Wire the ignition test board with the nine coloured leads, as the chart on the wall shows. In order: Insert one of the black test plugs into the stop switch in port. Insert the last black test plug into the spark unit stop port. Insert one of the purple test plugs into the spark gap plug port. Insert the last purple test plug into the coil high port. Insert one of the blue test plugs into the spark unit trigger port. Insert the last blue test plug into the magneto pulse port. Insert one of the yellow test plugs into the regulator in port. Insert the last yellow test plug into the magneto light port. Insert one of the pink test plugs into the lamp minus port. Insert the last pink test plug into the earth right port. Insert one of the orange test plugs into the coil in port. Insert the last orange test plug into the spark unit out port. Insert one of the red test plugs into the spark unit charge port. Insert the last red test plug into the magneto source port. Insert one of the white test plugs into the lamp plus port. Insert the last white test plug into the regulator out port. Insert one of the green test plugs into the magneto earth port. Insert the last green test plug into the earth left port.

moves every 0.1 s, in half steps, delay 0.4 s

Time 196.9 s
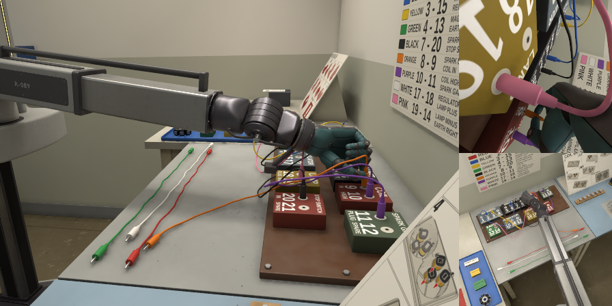C517 R566558406564544438568503573000t516537604i519556603m507532570r492529564l482531557e492530423

R503518497
hold
hold
hold
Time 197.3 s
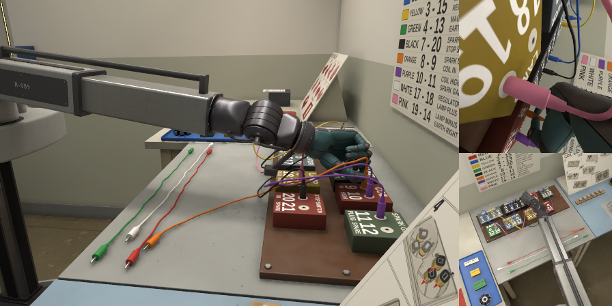C517 R566559406564545438569503573000t516538604i519556603m507532570r492529564l482531557e492531423

R501512497t504518487i504483487
R501506497t504516489i503484489
R499498498t504515490i503485490
R500492500t504514490i503486490
R500492500500500500500
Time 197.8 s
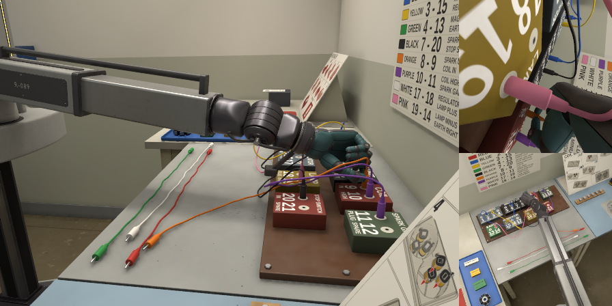C517 R566560406564545438569503573000t516538604i519556603m507532570r492529564l482531557e492532423

R499494498t502512492i502488492r500500498
Rt501513491
hold
Rt500510494i501490494r500500499
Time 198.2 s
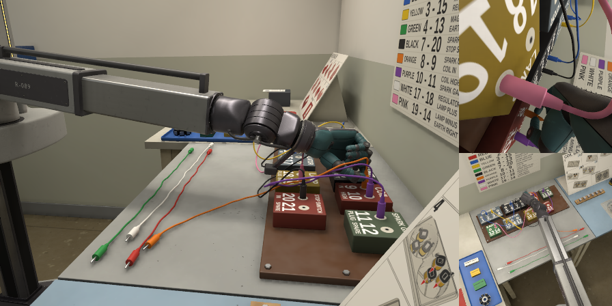C517 R566559406564545438568503573000t517537605i520556603m507532570r492529564l482531557e492531423

R500498500t500504498i500497498r499500500
R499500498t500499500i499500500r500500501
R499502498i498501500r500500501
Rt500499500r500500499
